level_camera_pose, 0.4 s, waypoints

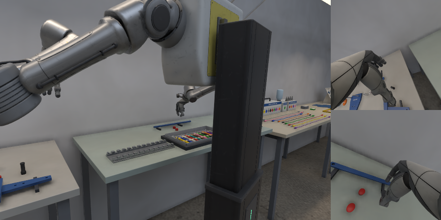R 113 321 1487, -3 100 -3, -34 2 94, 16, tips 16 28 122, 18 73 124, 7 47 80, -10 44 71. L -437 86 788, 0 100 0, 77 0 -64, 104, tips 9 10 133, 25 -112 135, 6 -113 135, -11 -113 131. Base. Camera 1261, 0 18 98, 100 -2 0
R528580622497600497466502594016t500500500i500500500m500500500r500500500 L391522447500600500577500436104t500500500i500500500m500500500r500500500 B500500500

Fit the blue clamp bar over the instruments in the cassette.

R518585631500600500445500584015
